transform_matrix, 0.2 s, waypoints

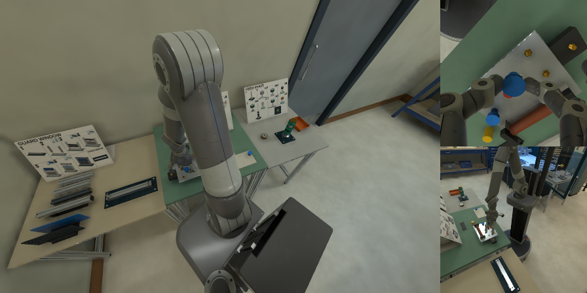R 412 -48 136, 0 -1 -100, 93 36 0, 23, tips 0 -24 175, 30 95 176, 0 22 177, -30 95 176. Base. Head -45 53. Camera -8 104 885, 42 -43 -80, -71 -70 0
matrix: -0.359 0.933 0.001 0.412 0.933 0.359 -0.006 -0.048 -0.006 -0.002 -1.000 0.136; gripper: 0.023; thumb: 0.000 -0.024 0.175; index: 0.030 0.095 0.176; middle: 0.000 0.022 0.177; ring: -0.030 0.095 0.176
base: 0.000 0.000 0.000
head: -0.792 0.925

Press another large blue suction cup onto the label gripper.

matrix: -0.429 0.903 0.003 0.426 0.903 0.429 0.003 -0.021 0.001 0.004 -1.000 0.116; gripper: 0.008; thumb: 0.000 -0.003 0.167; index: 0.030 0.096 0.176; middle: 0.000 -0.010 0.163; ring: -0.030 0.096 0.176
